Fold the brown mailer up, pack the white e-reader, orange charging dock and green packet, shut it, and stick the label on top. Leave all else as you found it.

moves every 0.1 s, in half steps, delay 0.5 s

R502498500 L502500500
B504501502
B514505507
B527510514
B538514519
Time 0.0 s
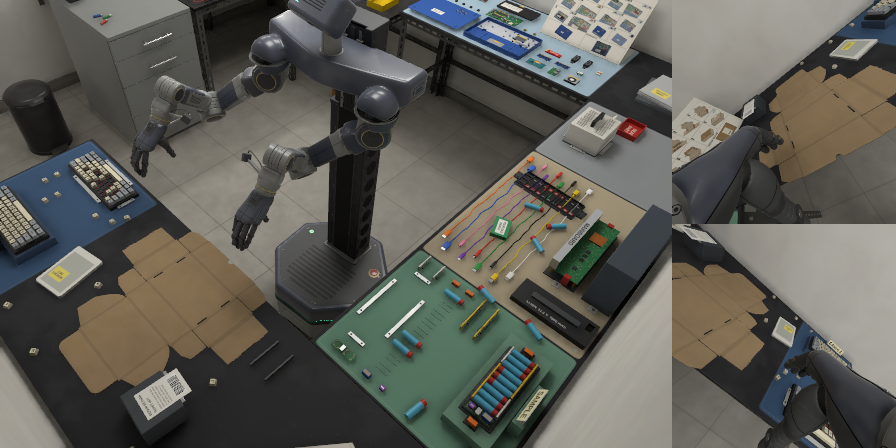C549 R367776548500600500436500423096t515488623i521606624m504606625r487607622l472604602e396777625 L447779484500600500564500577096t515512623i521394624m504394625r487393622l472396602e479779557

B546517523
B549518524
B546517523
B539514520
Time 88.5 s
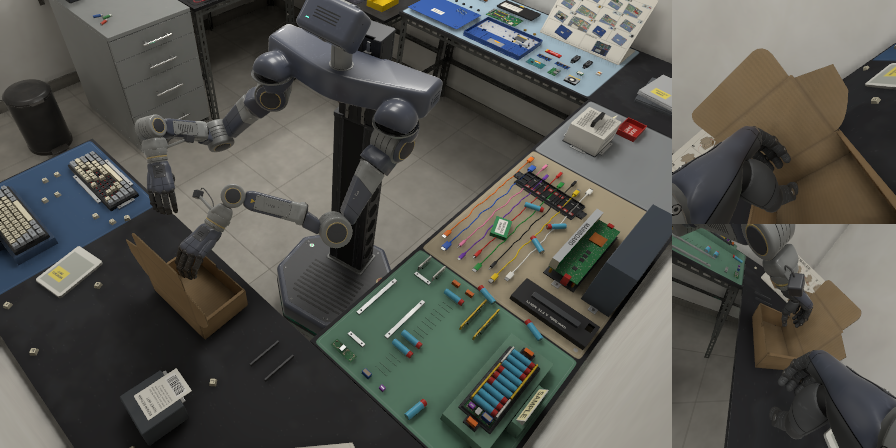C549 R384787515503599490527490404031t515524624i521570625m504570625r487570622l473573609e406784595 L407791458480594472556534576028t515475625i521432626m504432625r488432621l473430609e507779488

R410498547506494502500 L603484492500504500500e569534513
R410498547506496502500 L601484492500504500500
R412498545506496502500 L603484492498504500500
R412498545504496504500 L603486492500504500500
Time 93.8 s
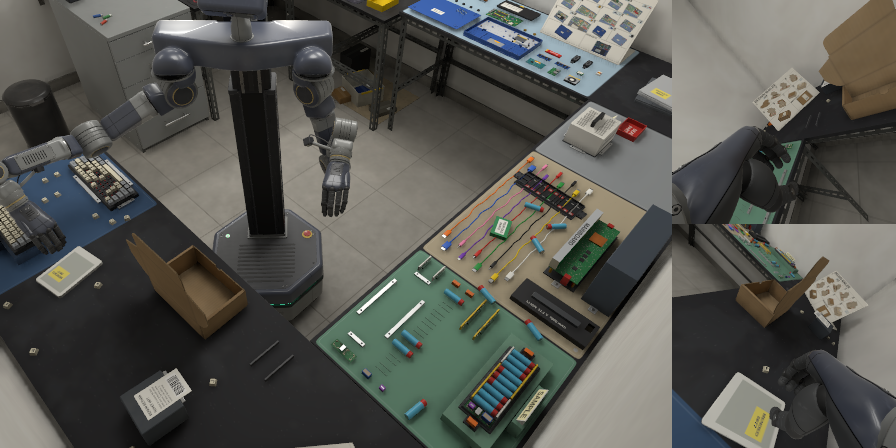C549 R309788477500600500584500446033t515523624i521571625m504570625r487570622l473573609e322755551 L502775504495593463513538592028t515475625i521432626m504432625r488432621l473430609e507803586

Rt501491492m500511493l501519486
Rr500508494l501509491
Rt501501501i500500501m500499502r500501500l501504496
R502516502t500503502i500499501m500499501r500499501
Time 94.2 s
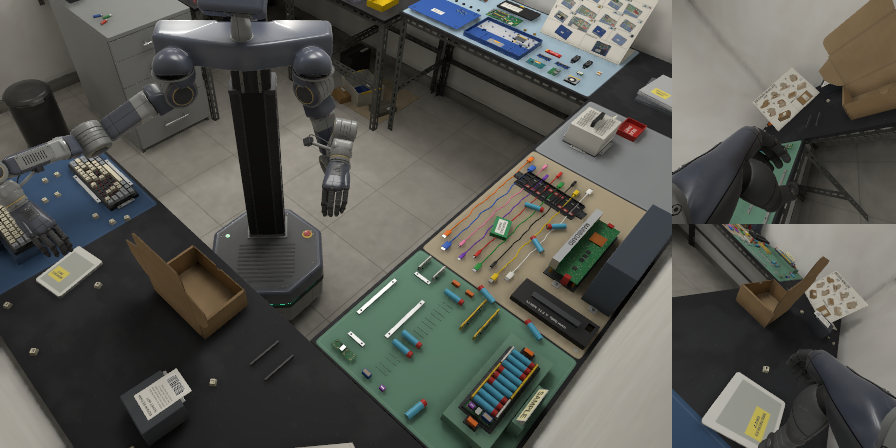C549 R309788477500600500584500446096t514469612i521625611m504624613r487618613l469609599e322755551 L502775504495593463513538592028t515475625i521432626m504432625r488432621l473430609e507803586

R502538500t500501501i500500501l501499501
R502552500t500505504i500495504m500495504r500495504l501496504
R500554500t500506505i500493505m500493505r500495504l501496505
R502552500t500509507i500495504m500497502l501498502
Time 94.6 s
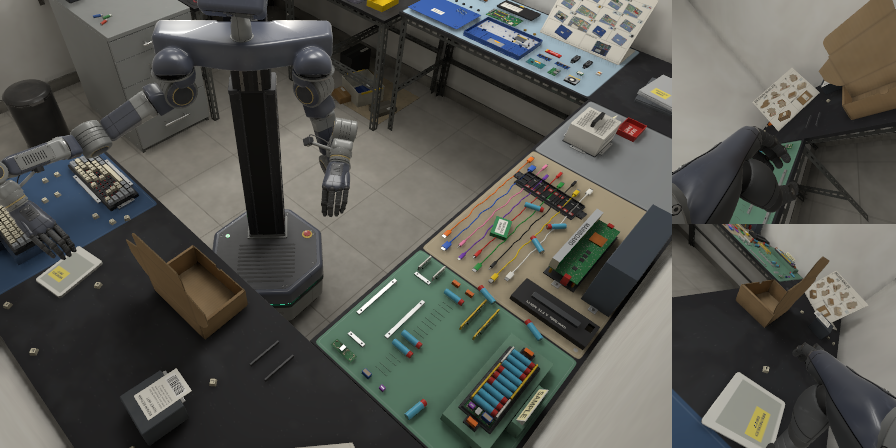C549 R308788476500600500584500446096t515465608i521629608m504629610r487629606l470622587e322755551 L502775504495593463513538592028t515475625i521432626m504432625r488432621l473430609e507803586

R502546500t500509506i500495503m500498500r500497503l501498502
R502534500t500499500i500497503m500496504r500496503l501497503
R502518500t500498499i500496504m500497504
Rt500498499i500497503m500497503l500499501
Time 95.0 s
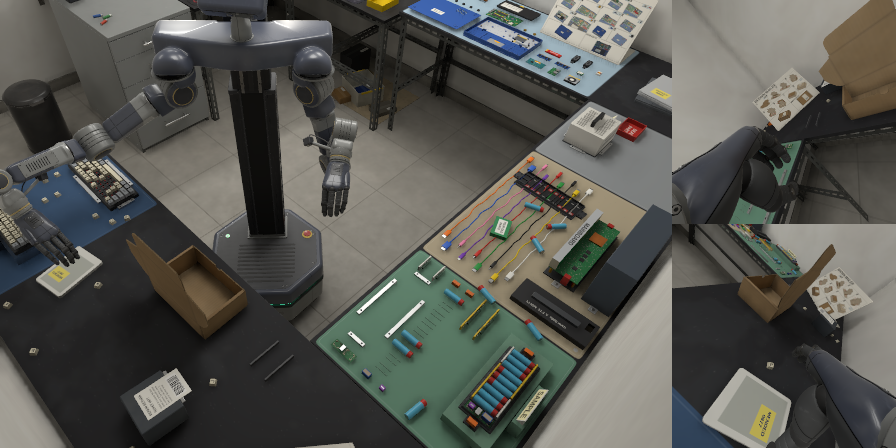C549 R308798476500600500584500446096t515469611i521625611m504624613r487624610l471619590e323759551 L502775504495593463513538592028t515475625i521432626m504432625r488432621l473430609e507803586

R502500502t500503502m500498502
Rt500512505i500492503m500494502
Rt500500499i500499500m500499500
Rt500499499
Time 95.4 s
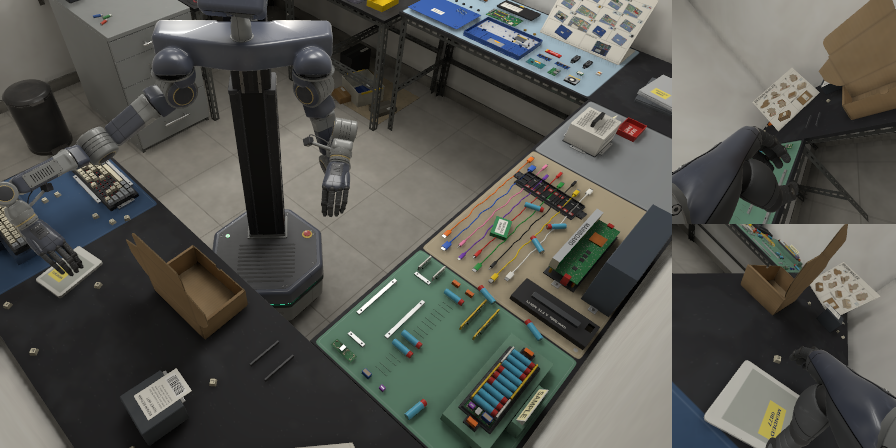C549 R309806476500600500584500446096t515473615i521620616m504620617r487619614l472615594e325761550 L502775504495593463513538592028t515475625i521432626m504432625r488432621l473430609e507803586

R500516500500498500500
R498542500m500501500
R498552500
R500548500
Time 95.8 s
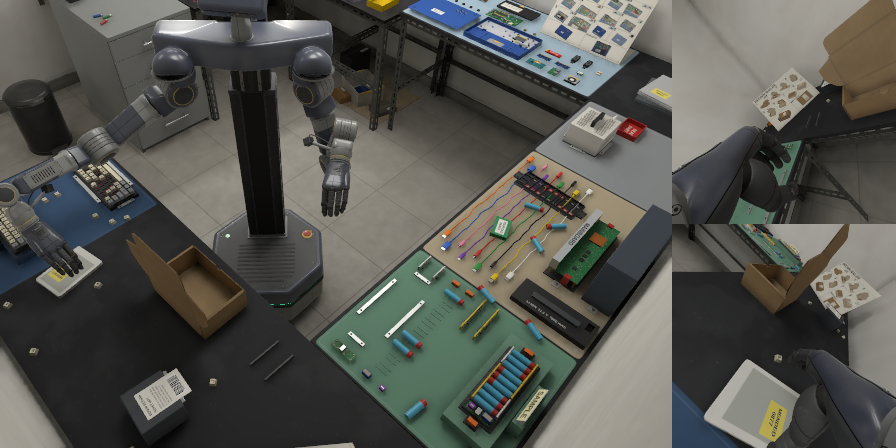C549 R308807476500600500584500446096t515479617i521615618m504617618r488619614l472615594e325762550 L502775504495593463513538592028t515475625i521432626m504432625r488432621l473430609e507803586

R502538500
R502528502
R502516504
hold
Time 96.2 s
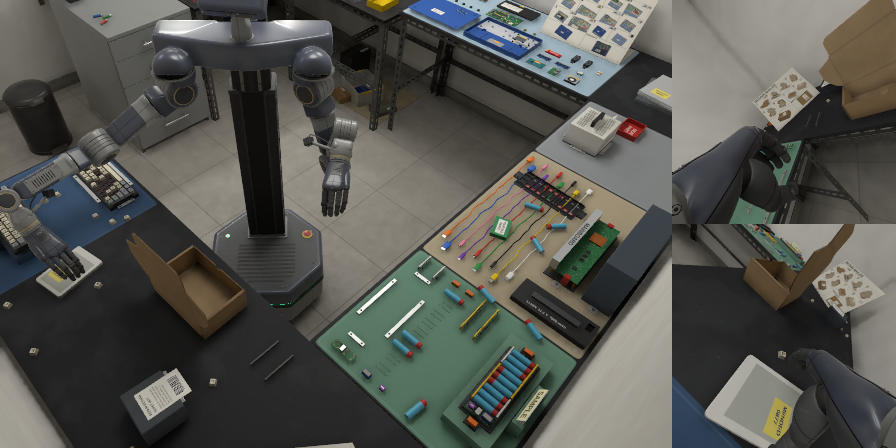C549 R308814475500600500584500446096t515476616i521617617m504619618r487619614l472615594e326762548 L502775504495593463513538592028t515475625i521432626m504432625r488432621l473430609e507803586

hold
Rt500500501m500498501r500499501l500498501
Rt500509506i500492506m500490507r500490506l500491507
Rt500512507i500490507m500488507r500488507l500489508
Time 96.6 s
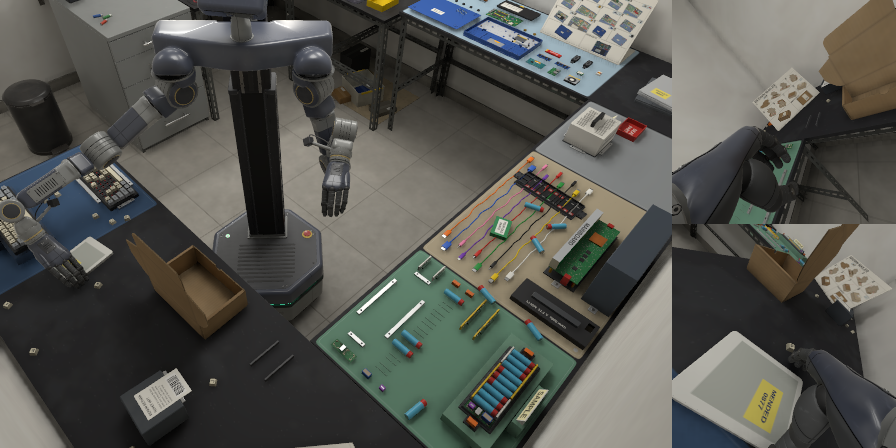C549 R308821475500600500584500447096t515476616i521617617m504619618r487619614l472615594e328763547 L502775504495593463513538592028t515475625i521432626m504432625r488432621l473430609e507803586

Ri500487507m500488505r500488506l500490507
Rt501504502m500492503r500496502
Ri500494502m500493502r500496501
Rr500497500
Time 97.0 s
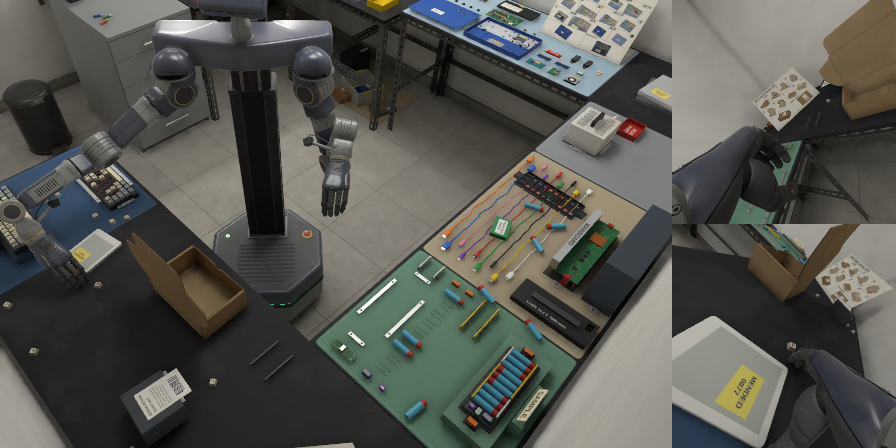C549 R308821475500600500584500446096t515478618i521616618m504616620r488617616l472612596e328763547 L502775504495593463513538592028t515475625i521432626m504432625r488432621l473430609e507803586

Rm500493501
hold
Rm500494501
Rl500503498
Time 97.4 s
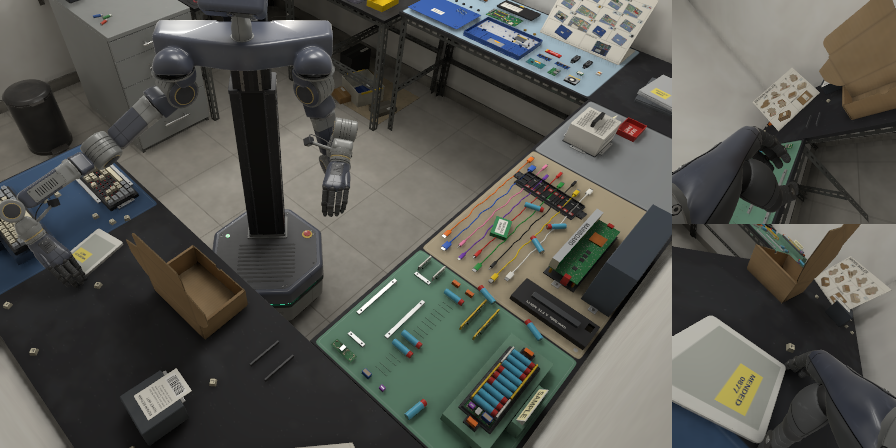C549 R308820475501600499585499447096t515486622i521603625m504609624r488604622l472602603e328763547 L502775504495593463513538592028t515475625i521432626m504432625r488432621l473430609e507803586

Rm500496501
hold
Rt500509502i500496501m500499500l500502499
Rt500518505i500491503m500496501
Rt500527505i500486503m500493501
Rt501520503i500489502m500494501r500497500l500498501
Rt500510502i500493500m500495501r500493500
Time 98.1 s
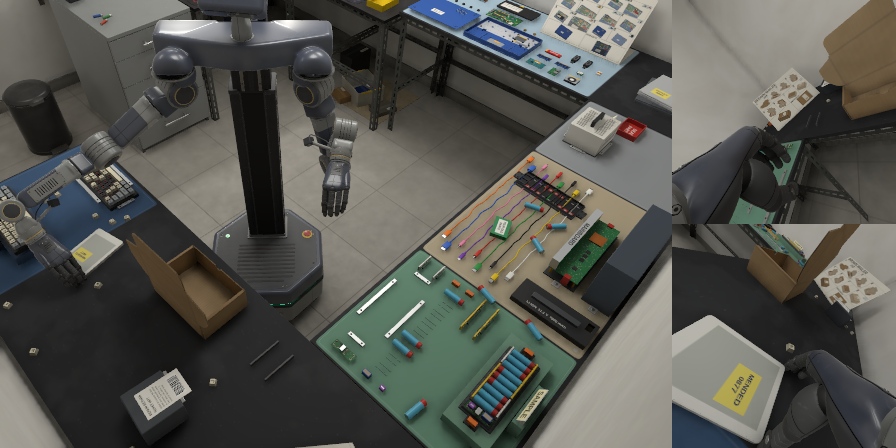C549 R308821475501600499585499447096t515486622i521602625m504608624r488603621l472605602e328763547 L502775504495593463513538592028t515475625i521432626m504432625r488432621l473430609e507803586

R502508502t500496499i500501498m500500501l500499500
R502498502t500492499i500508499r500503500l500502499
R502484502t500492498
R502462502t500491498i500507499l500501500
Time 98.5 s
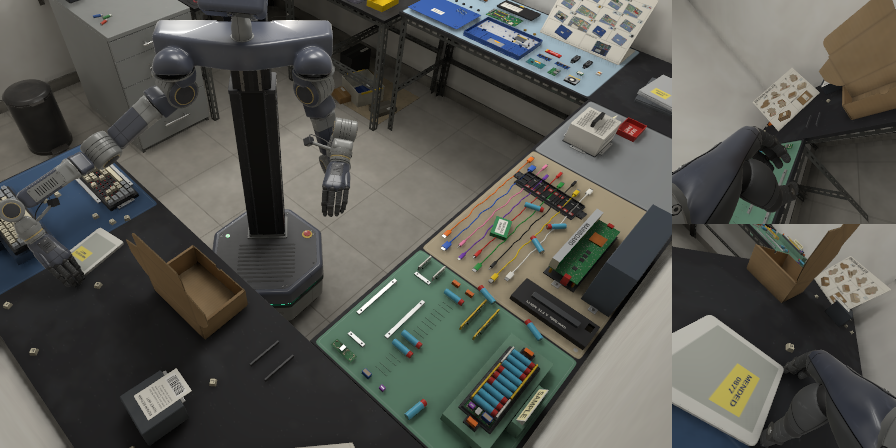C549 R308820475500600500584500446080t515502627i521593627m504603625r488602621l472606601e328763547 L502775504495593463513538592028t515475625i521432626m504432625r488432621l473430609e507803586

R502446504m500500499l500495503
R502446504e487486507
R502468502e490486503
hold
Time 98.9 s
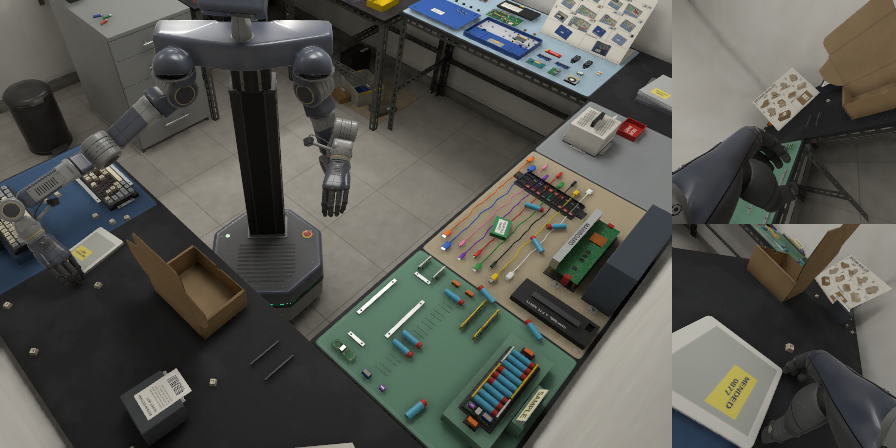C549 R308819475500600500584500446089t515497625i521600626m504602626r488601622l472607601e327763547 L502775503495593463513538592028t515475625i521432626m504432625r488432621l473430609e507803586

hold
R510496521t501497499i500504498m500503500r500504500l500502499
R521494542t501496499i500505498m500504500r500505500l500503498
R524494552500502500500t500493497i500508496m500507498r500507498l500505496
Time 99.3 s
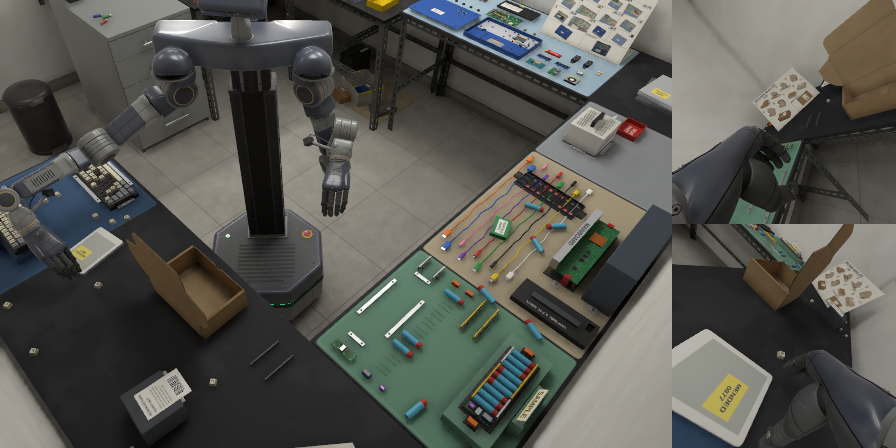C549 R308809475500600500584500447095t515491624i521601626m504602625r488603622l472602604e325761549 L502775504495593463513538592028t515475625i521432626m504432625r488432621l473430609e507803586

R526494550t500498499i501505498m500502500r500501500l500501499
R526494548t500493496i501512494m500508496r500507496l500507495
R524496548t500499499i500505497m500502499r500501499l499504498
R523496544500502500500t500493496i500514493m500509495r500509494l500509494
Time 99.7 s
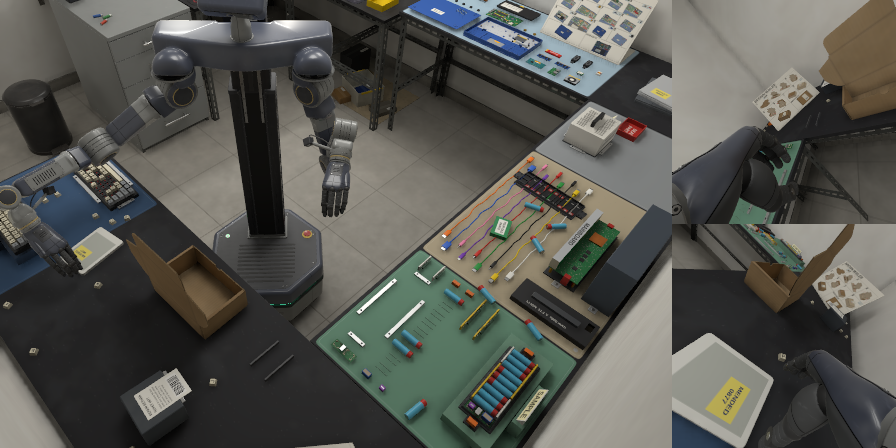C549 R310809479500600500584500446096t515489623i521602626m504605625r488606622l472604603e325766555 L502775503495593463513538592028t515475625i521432626m504432625r488432621l473430609e507803585

R519496540t499493496i500512493m500506496
R514496527i501512493l500505496
R507496515t498496497i500508494l499505496
R504498506t501499499i500506496
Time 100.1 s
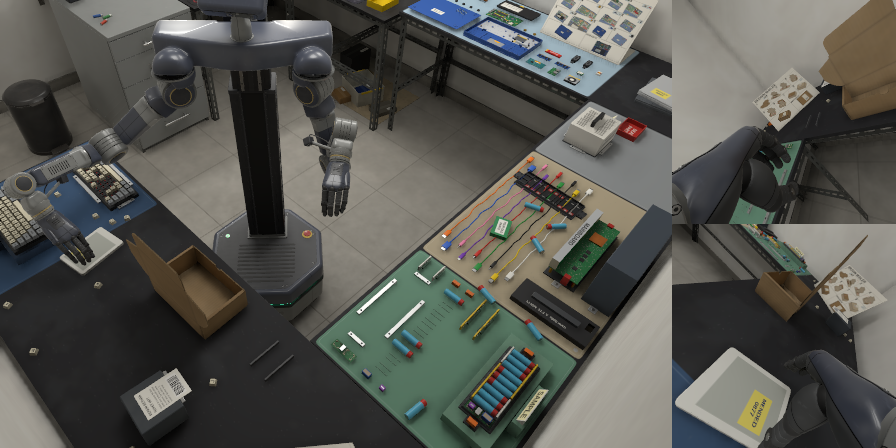C549 R315808490500600500584500446096t515482620i521607624m504612622r488612619l473606601e326775566 L502775504495593463513538592028t515475625i521432626m504432625r488432621l473430609e507803585

Ri500503497
Rt501500500i500498500
hold
R500502502
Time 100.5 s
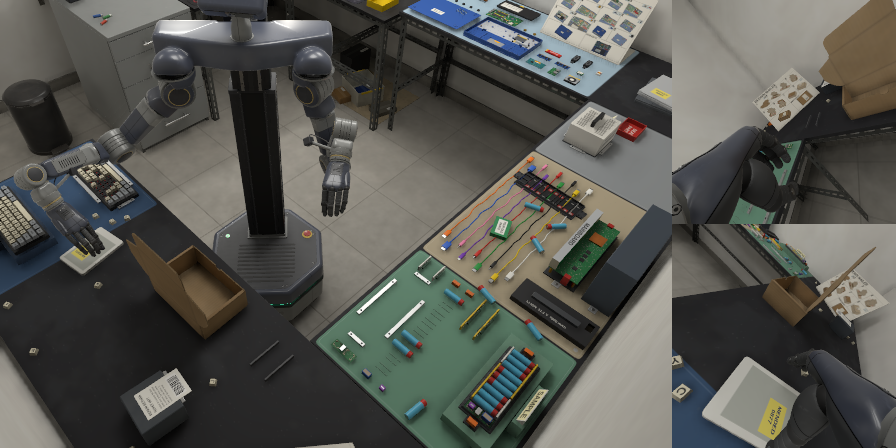C549 R318807496500600500583500445096t514476617i521618619m504618618r487618614l473612597e328779571 L502775504495593463513538592028t515475625i521432626m504432625r488432621l473430609e507803585

R502522502
R502544502e506510506
R502550502
R500544502
R502532502
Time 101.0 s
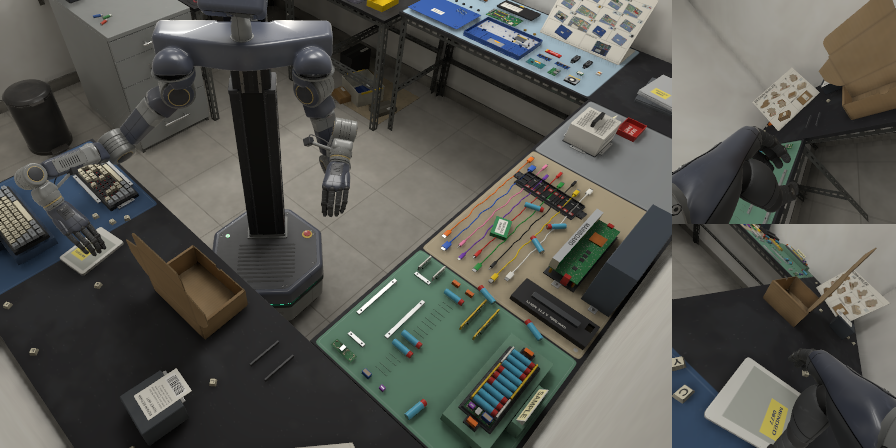C549 R318808496500600500583500445096t515476616i521617617m504618618r487618614l472616594e328779571 L502775504495593463513538592028t515475625i521432626m504432625r488432621l473430609e507803585

R502522502
R502512500
hold
hold
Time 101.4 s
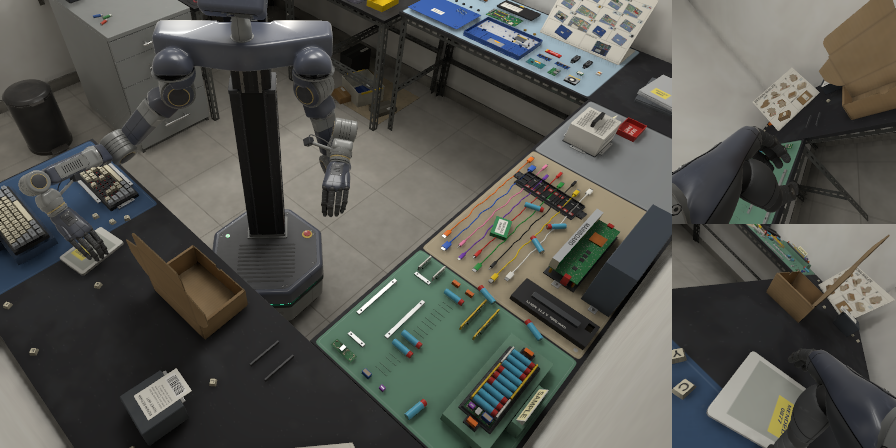C549 R318817496500600500583500445096t515476616i521617617m504618618r487618614l472616594e330782572 L502775504495593463513538592028t515475625i521432626m504432625r488432621l473430609e507803585

Rt500502501i500496503m500496503r500497503l500496503
Rt500512506i500489507m500488507r500489507l500489508
Rt500512507i500488507r500488507l500489508
Ri500492504m500487504r500488504l500491506
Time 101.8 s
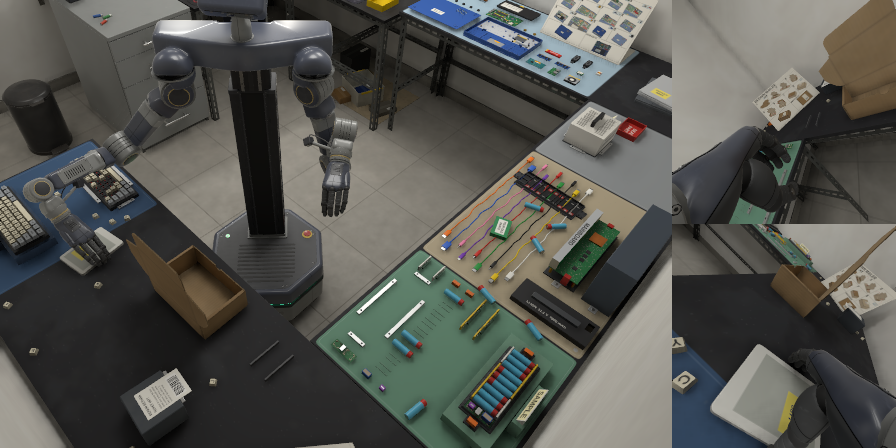C549 R318821496500600500583500445096t515476616i521617617m504618618r487618614l472616594e330783572 L502775504495593463513538592028t515475625i521432626m504432625r488432621l473430609e507803585

Rt500497498i500497501m500492502r500495501l500497502
R498504504t500494496m500493502r500501500l500498501
Rr500502500
hold
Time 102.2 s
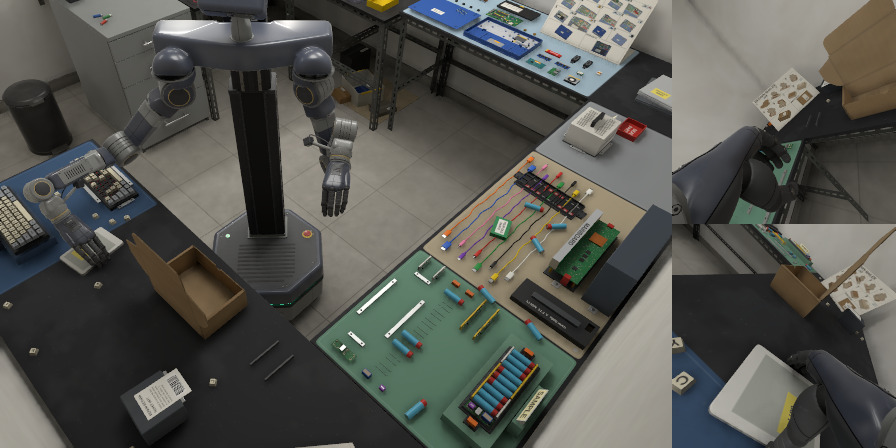C549 R318821496500600499583499445096t515483621i521609623m504613623r488610620l472607601e330783572 L502775504495593463513538592028t515475625i521432626m504432625r488432621l473430609e507803585

Rl500501500
Rm500494501
hold
Rl500499501
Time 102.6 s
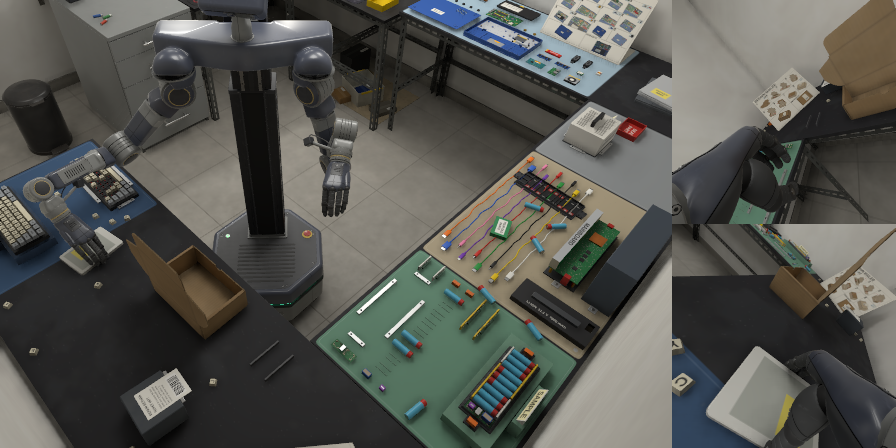C549 R319820496501600499584499445096t515477617i521605625m504610624r487608621l472602603e330783572 L502775504495593463513538592028t515475625i521432626m504432625r488432621l473430609e507803585

hold
hold
Rt500508503i500496501m500498500r500499500l500499501
Rt500517506i500491503m500495501r500498501
Rt501524506i500487503m500492501r500497501
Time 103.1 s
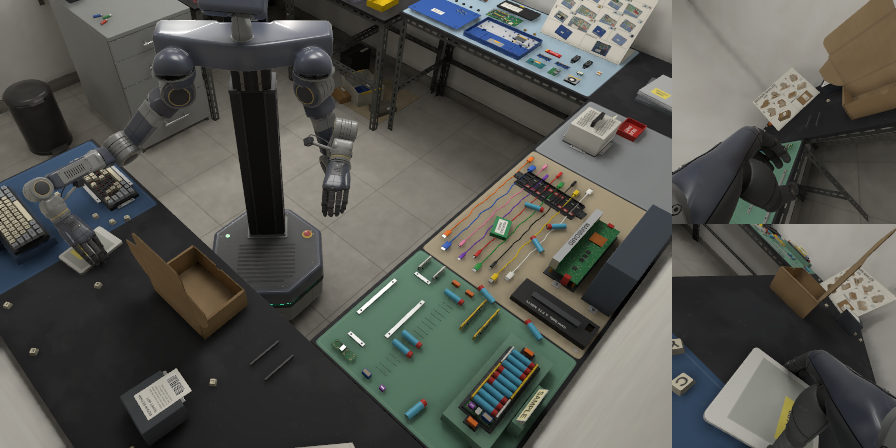C549 R318820496501600499584499445096t515477617i521604625m504609624r487608621l472603603e330783572 L502775504495593463513538592028t515475625i521432626m504432625r488432621l473430609e507803585

Rt501521505i500486503r500496501
Rt500520504i499479504m500490502l500499501
Rt499517503i499476505r500495501
hold
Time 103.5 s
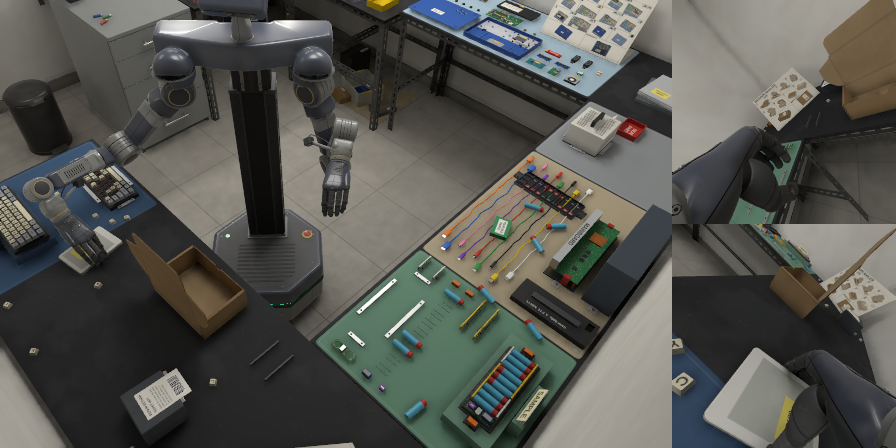C549 R318820496501600499583499445096t515480619i521604625m504608624r487607621l472601604e330782572 L502775504495593463513538592028t515475625i521432626m504432625r488432621l473430609e507803585

Rt499513503i499483504m500493502r500496501
R500508504500500498500t500505501i500495501m500498500r500499500
R498510504498500496500t500500499i500501499m500501499r500501500l500503499
Rt500499499i500503498m500503498r500503499l500504498
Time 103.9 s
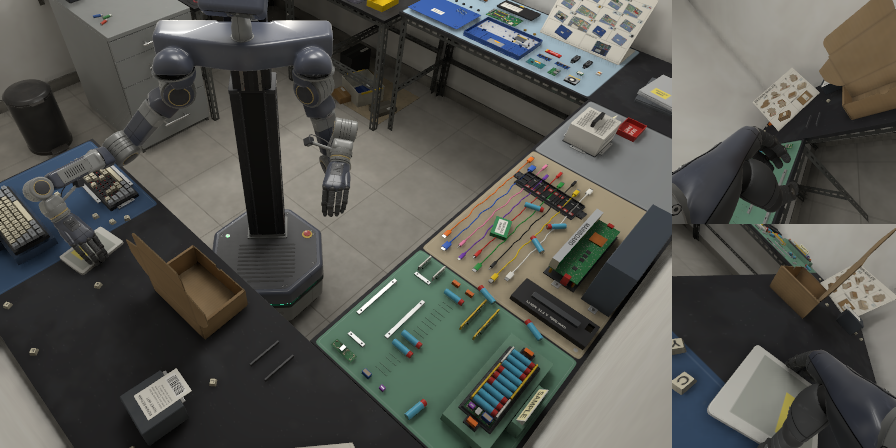C549 R318820496500600499584499445096t516484621i521606624m504606624r487606622l472599605e330782572 L502775504495593463513538592028t515475625i521432626m504432625r488432621l473430609e507803585

Rt500498499m500503499r500503499
hold
hold
Rt500506504i500497502m500499502r500495501
Rt500510505
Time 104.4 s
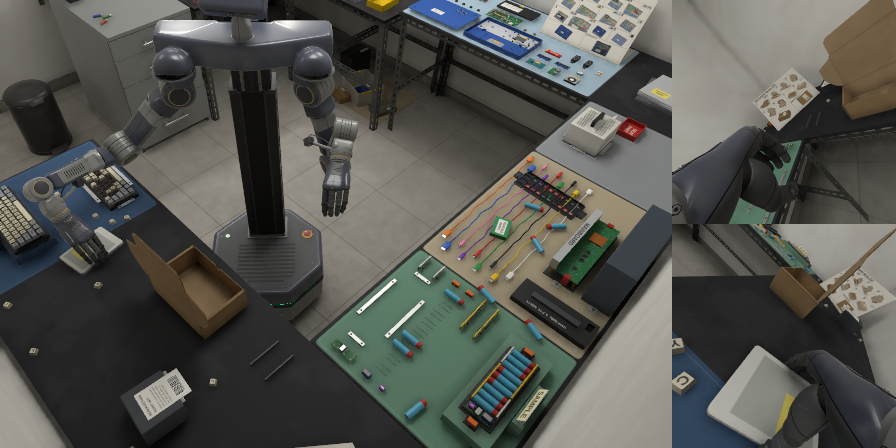C549 R318821496502600498584497445096t515482619i521608623m504607623r487607621l472600604e330783572 L502775504495593463513538592028t515475625i521432626m504432625r488432621l473430609e507803585

Rt500509504i500496502m500498502
Rt500500499i500500499m500497502r500498501
Rt500507502i500497501m500501500
Rt500518505i500493502m500498500r501497501
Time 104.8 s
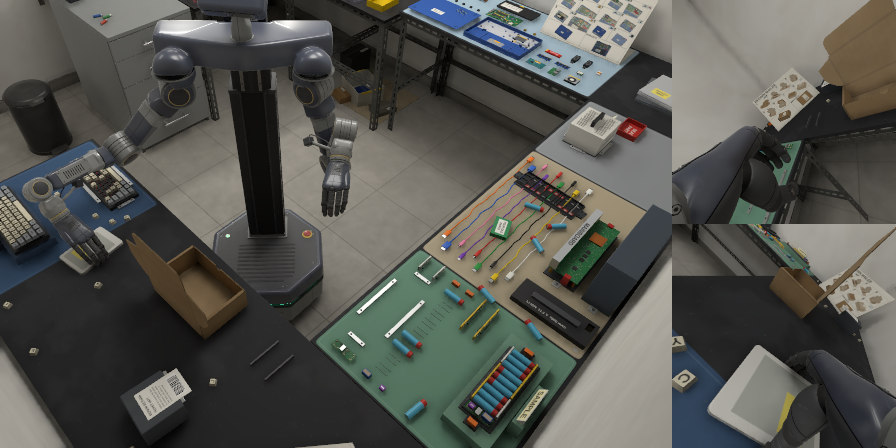C549 R318821496502600498583497445096t515482620i521608623m504608623r487607621l472602604e331783572 L502775504495593463513538592028t515475625i521432626m504432625r488432621l473430609e507803585

R502506502t499528507i500488504m500495501r501496501
Rt500531506i500486504m500493501
Rt500530506r500495501
hold
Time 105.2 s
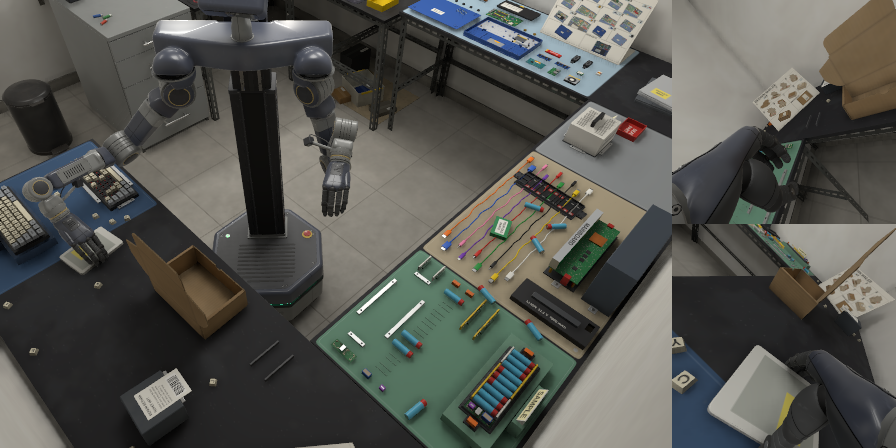C549 R318821496502600498584497445096t516482620i521608623m504608624r487606621l472602604e330783572 L502775504495593463513538592028t515475625i521432626m504432625r488432621l473430609e507803585

R502498502t500528505
R502484502
R502466500
R502446502
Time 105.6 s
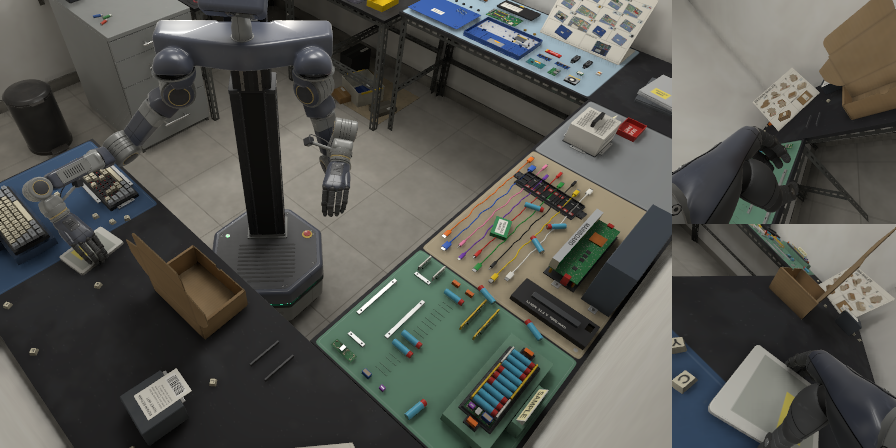C549 R318821496502600498583498445096t515484622i521608623m504608624r487607621l472602604e330782572 L502775504495593463513538592028t515475625i521432626m504432625r488432621l473430609e507803585

R502436502
R502436502i499485504r500497501
R502448502
R502468502
R502486502
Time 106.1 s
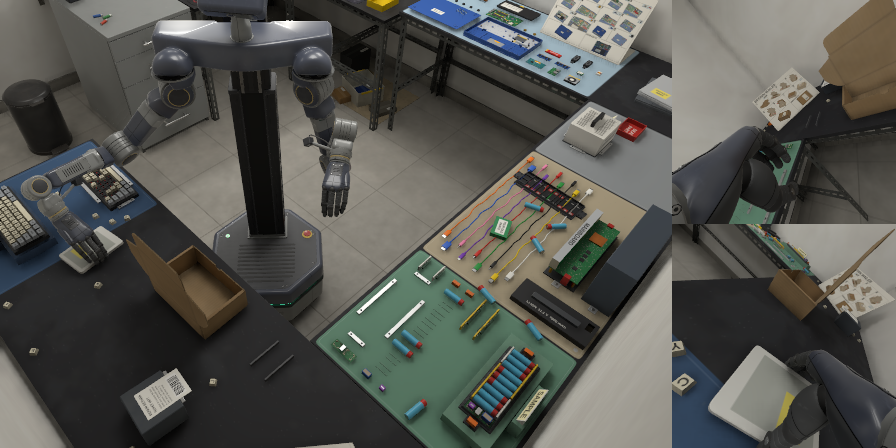C549 R318816496502600499584498445096t516485622i521608623m504608624r487607621l472602604e329781572 L502775503495593463513538592028t515475625i521432626m504432625r488432621l473430609e507803585

R502494502
Re496494504
Rt499526505r501495501
hold
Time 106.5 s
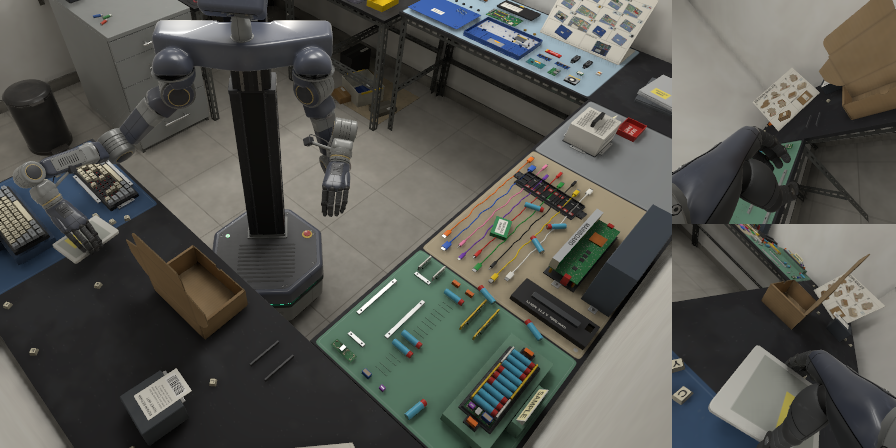C549 R318804496502600498583498445096t516486622i521608623m504608624r487608621l472602604e327778571 L502775504495593463513538592028t515475625i521432626m504432625r488432621l473430609e507803585

hold
R534488505500516498500
R566478507498530498500
R577474510496534498500
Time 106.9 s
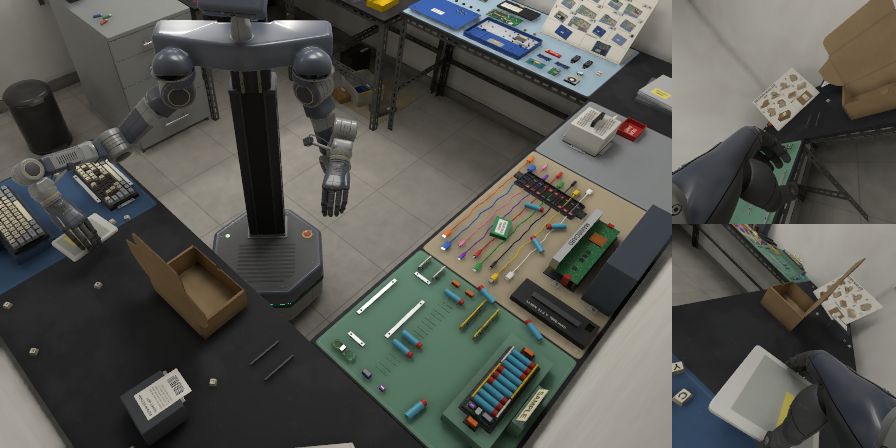C549 R318803496502600498583497445096t516486622i521608623m504608624r487608621l472602604e326777571 L502775504495593463513538592028t515475625i521432626m504432625r488432621l473430609e507803585

R577474510496534498500
R577476510498534498500
R578476508498534496500
R578476508496534496500t498526505i500485504r500496501e541532515
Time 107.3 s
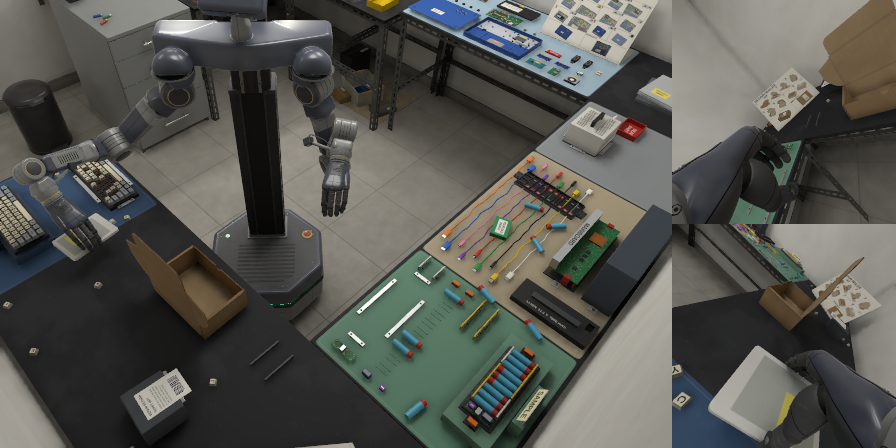C549 R325801496503600498577496436096t516485622i521608623m504608624r487608621l472602604e330782574 L502775503495593463513538592028t515475625i521432626m504432625r488432621l473430609e507803586

R578476508496534498500e539528513
R577476510498534498500e540524507
R578476508498534498500e538520499
R578480502496534500500e533516493
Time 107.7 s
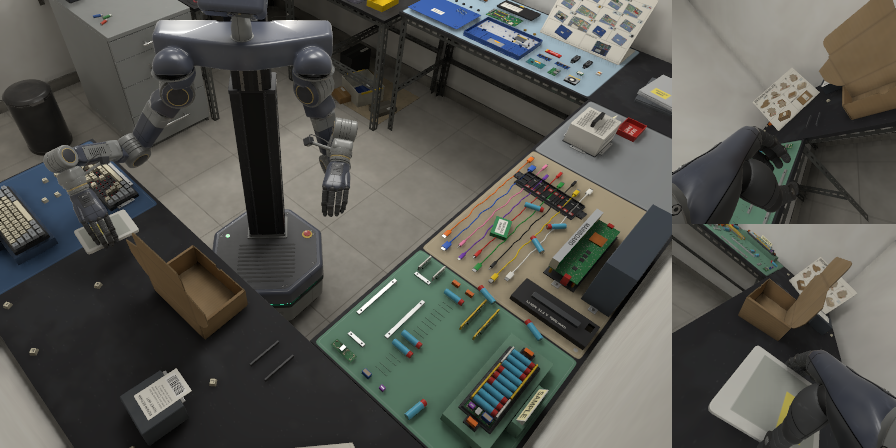C549 R342796498504600495557494418096t516485622i521608623m504608624r487608621l472602604e340792579 L502775504495593463513538592028t515475625i521432626m504432625r488432621l473430609e507803585

R579482496496532500500
R577482488496534498500
R576486482496534498500
R572490476496534500500
